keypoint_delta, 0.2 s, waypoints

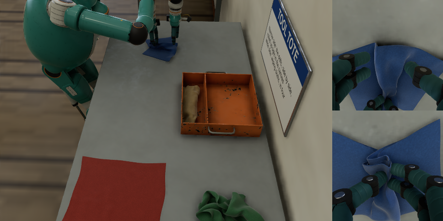R -64 990 1489, 13 99 -2, 9 1 100, 0, tips 0 -9 146, 12 10 145, -12 6 147. L 42 958 1476, -1 100 -1, -10 -1 -100, 44, tips 0 31 145, 12 -30 146, -12 -30 146. Base. Camera 1022, 0 71 70, 100 0 0

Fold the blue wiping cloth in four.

R500506500500500500500500500t500531479i500479489m500474485 L499504500500500500500500500t500500500i500500500m500500500 B500500500
